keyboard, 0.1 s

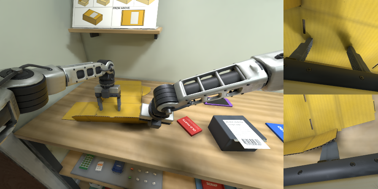R 37 364 329, -13 90 41, 98 17 -5, 0. L -163 381 443, -1 98 -18, 100 0 -5, 83. Base. Head 0 34. Camera 1198, 0 56 83, 100 0 0

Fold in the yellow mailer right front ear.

R> a1 r3 w9
